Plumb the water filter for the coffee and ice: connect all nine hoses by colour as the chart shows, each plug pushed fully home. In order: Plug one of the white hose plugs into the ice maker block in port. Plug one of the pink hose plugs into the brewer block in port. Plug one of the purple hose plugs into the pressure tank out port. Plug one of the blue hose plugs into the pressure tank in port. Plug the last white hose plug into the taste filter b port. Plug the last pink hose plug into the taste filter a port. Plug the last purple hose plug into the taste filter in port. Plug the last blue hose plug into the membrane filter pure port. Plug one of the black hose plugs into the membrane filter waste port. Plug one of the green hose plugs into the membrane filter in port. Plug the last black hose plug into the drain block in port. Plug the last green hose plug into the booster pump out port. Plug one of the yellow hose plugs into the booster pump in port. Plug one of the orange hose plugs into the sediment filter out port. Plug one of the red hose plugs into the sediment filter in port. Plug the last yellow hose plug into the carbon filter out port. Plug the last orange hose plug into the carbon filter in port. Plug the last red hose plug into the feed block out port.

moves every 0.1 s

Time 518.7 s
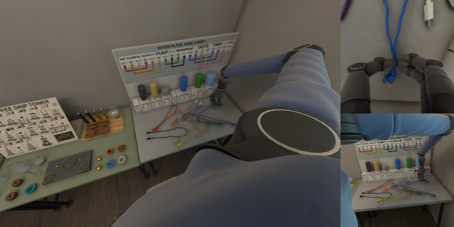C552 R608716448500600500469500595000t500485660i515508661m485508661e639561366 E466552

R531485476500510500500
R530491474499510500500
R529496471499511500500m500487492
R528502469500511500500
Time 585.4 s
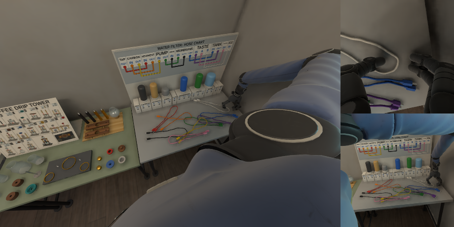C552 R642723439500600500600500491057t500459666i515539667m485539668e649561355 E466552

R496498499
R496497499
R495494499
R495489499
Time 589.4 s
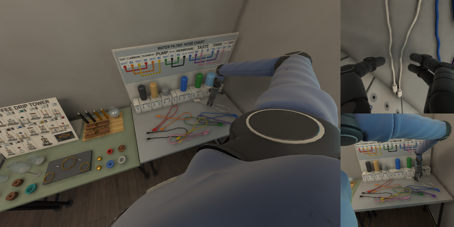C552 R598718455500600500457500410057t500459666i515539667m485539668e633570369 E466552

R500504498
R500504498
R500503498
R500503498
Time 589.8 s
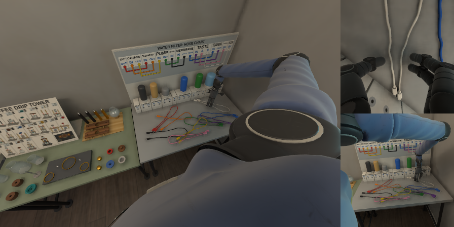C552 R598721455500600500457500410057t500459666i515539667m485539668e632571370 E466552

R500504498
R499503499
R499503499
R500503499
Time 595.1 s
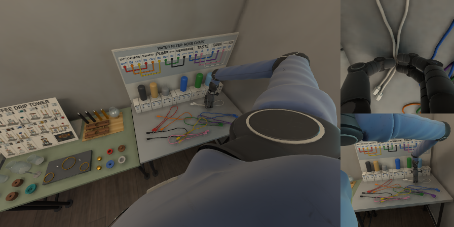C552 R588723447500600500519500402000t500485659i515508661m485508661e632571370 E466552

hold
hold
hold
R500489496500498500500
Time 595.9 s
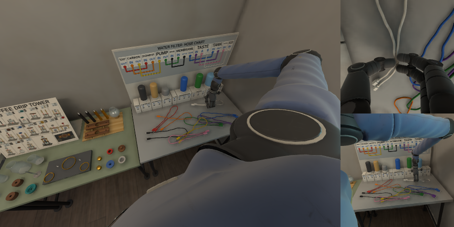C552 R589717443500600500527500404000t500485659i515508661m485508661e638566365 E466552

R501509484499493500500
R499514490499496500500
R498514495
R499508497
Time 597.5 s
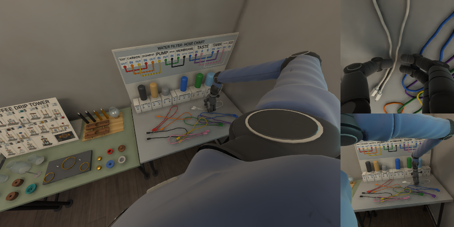C552 R589723437500600499535499406022t500476659i515521659m485521660e638568366 E466552

Rt500491500i500510500m500510500
Rt500497500
hold
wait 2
Ri500500501
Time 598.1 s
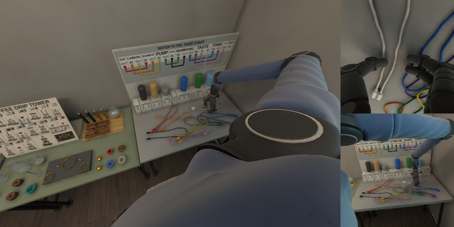C552 R589723437500600499535499406040t500468659i515531660m485531660e638568366 E466552

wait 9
R500497499
R500494499
R500490499
R499487498
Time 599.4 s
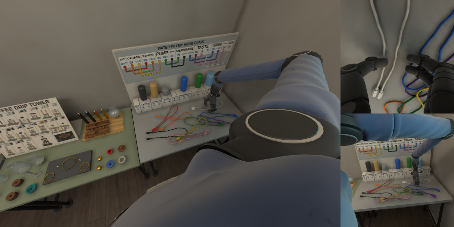C552 R590721437500600500535500406040t500468659i515531660m485531660e639567365 E466552

R499485498
R500484499
R500488499
hold
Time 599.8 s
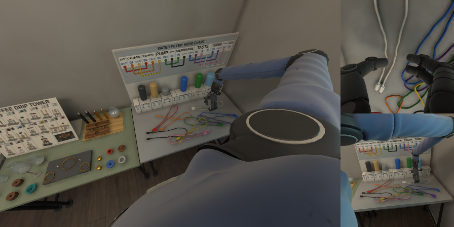C552 R589716437500600500535500406040t500468659i515531660m485531660e641565364 E466552

hold
R500498499
hold
hold
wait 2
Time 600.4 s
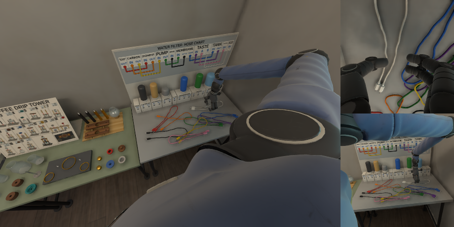C552 R590715437500600500535499406040t500468659i515531660m485531660e641565364 E466552

hold
R499486498501501500500t500506500i500495500m500495501
R498473498502503501500
R492464497504507502500i500495500m500495500
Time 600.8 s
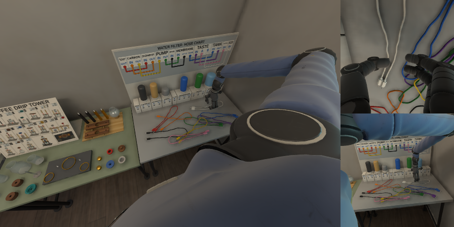C552 R589708437499600502532502405032t500473659i515527660m485527661e643563361 E466552

R480463496505510502500t500503500i500496500m500496500
R466476495505511502500
R453491495505510502500t500499499i500498499m500498499
R449503495505510502500t500504497i500495498m500495498
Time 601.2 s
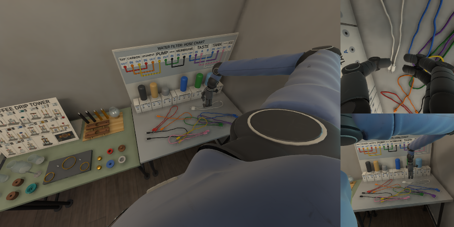C552 R572700436497599511516511402027t500474658i515523660m485524660e645560360 E466552

R451509495506511502500t500500499i500499499m500498499e482511517
R468522495506511501500t500503499i500497499m500497499e484510515
R485533496505510501500t500499502i500502501m500502501e487513511
R496531497504507501500
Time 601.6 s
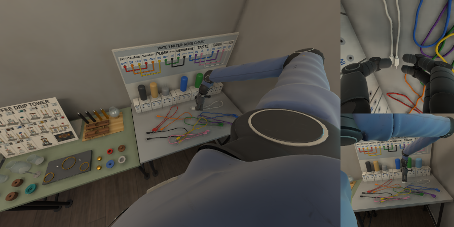C552 R560711434498598518500518402023t500476658i515522659m485522659e639565366 E466552

R500521498503504501500t500499501
R501510498502502501500
hold
R500498499501500500500
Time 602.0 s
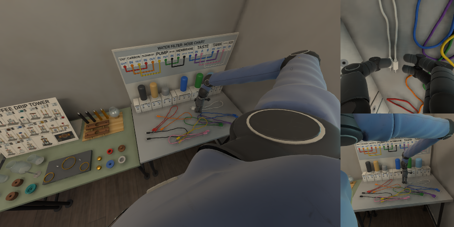C552 R560716434498598520497520402025t500475659i515523660m485523660e637567366 E466552

hold
R500499499
R499501499500499500500
R499503499500497500500
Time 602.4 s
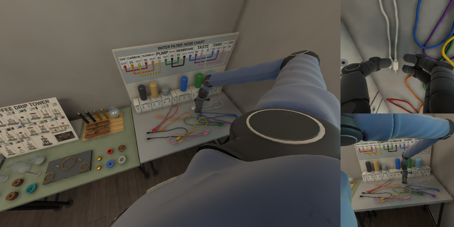C552 R560716435498598521498521402025t500475659i515523660m485523660e637568367 E466552

R499503499500496500500
R499503500500496500500
R499504500501497500500
R499504499501498500500
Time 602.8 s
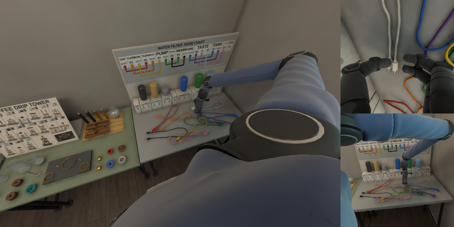C552 R560719435497598521503521402025t500475659i515523660m485523660e636569367 E466552

R500504498500499500500
R500504498
R500504499
R500503499
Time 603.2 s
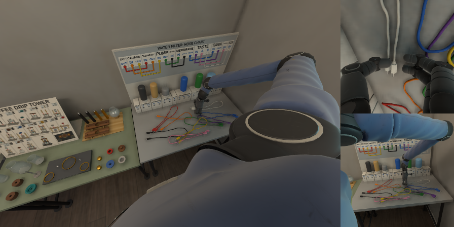C552 R560722435497598521504521402025t500475659i515523660m485523660e636570368 E466552

R499503499
R499503499
R500504499
R500504499
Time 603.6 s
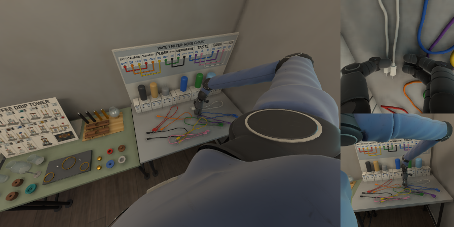C552 R560724435497598521504521402025t500475659i515523660m485523660e635571368 E466552

R500504498
R500498499
hold
R499498499
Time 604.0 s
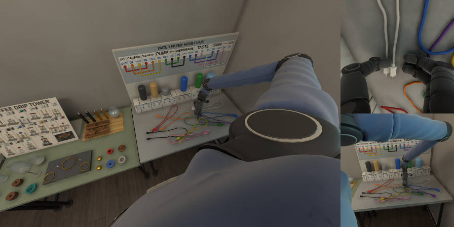C552 R560724435497598521504521402025t500475658i515523660m485523660e635571368 E466552

hold
hold
hold
R500498498
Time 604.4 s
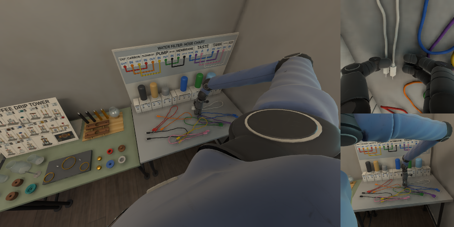C552 R560724435497598521504521402025t500475658i515523660m485523660e635571368 E466552

R500498497
R500498497500499500500
R500498496500498500500
R500498494500497500500
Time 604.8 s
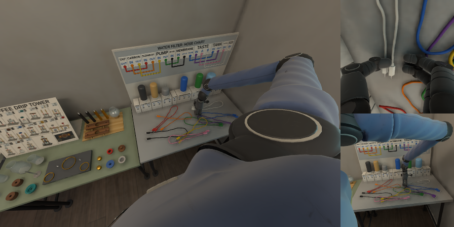C552 R560724434496598520505521402025t500475658i515523660m485523660e635571368 E466552

R500498493500497500500
R501498492500496500500
R501498489500495500500
R501498487500493500500
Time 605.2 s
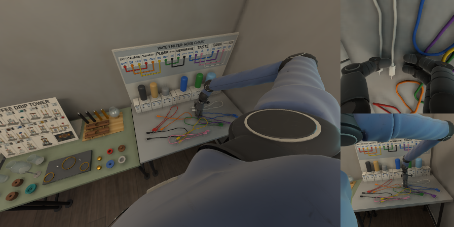C552 R560724430495598520513520403025t500475658i515523660m485523660e637570366 E466552

R502498486500492500500
R503498485500492500500
R503498486500492500500
R503498486500493500500i500501500
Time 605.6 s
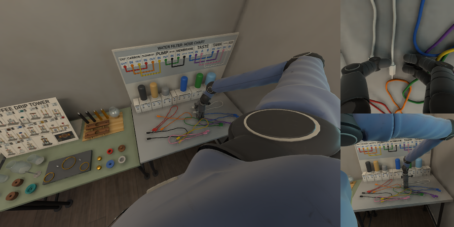C552 R561724424493598519525521405025t500475658i515523660m485523660e640568364 E466552

R503498485500493500500
R503499487500493501500
R501499497500498501500
R498498505500504500500
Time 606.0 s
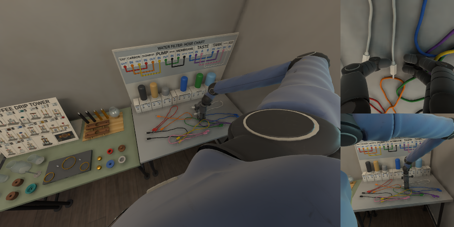C552 R562724422491598519530521407026t500475659i515523660m485523660e642567362 E466552

R498499505i500501501
R499499502
Ri500499500
Ri500499500
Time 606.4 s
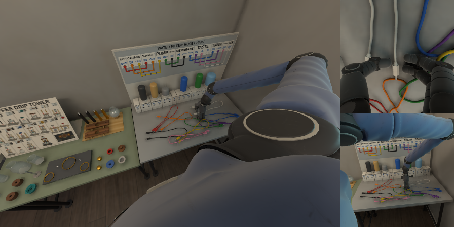C552 R562724423492598519528521406026t500475659i515524660m485523660e641568362 E466552

R499498499
R498498499497495500500
R497497500493489499500
R496497501491487498500
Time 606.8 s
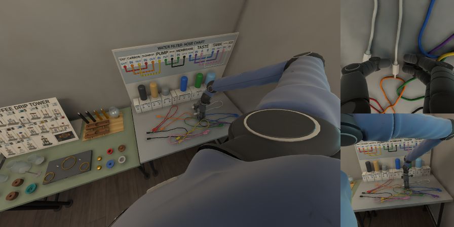C552 R561724423491599513535516408026t500475659i515523660m485523660e640568364 E466552

R496497501491486499500
R497497500491486499500
R497498499492488499500
R497500500495493499500
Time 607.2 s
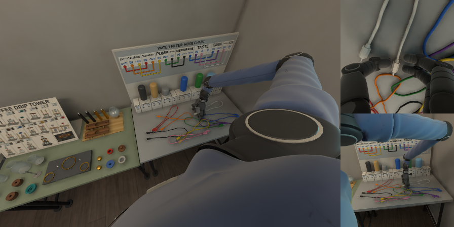C552 R560724423491600498555503417026t500475659i515523660m485523660e635570368 E466552

R499503500
R500504498
R500504498
R499504499
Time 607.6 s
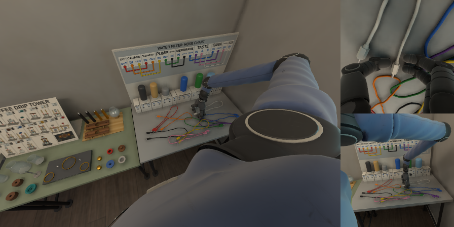C552 R560726423492600497556502417025t500475659i515522658m485523660e633572370 E466552

R500498499i500501501
R499497499i500502502
hold
Ri500501501
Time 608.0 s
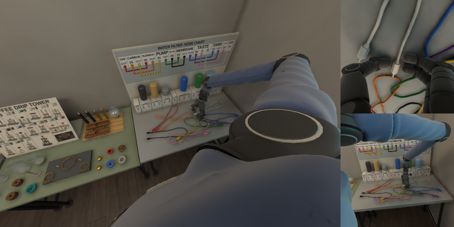C552 R560725423492600497556502417026t500475659i515523659m485523660e633572369 E466552

R500498499
Ri500501502
Rt500504500i500497501m500496500
Rt500505500i500496501m500495500
Rt500505500i500495500m500495500
Rt500504500i500495500m500495500
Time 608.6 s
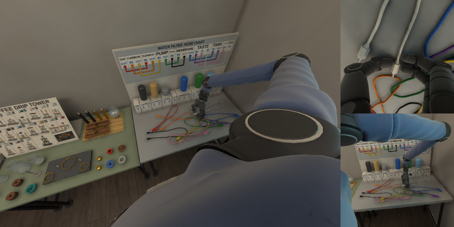C552 R560725423492600497556502417017t500479659i515520660m485519660e633571369 E466552

R499499499t500503500i500495500m500495500
Rt500503500i500495500m500495500
Rt500498500i500495500m500495500
Ri500495500m500501500
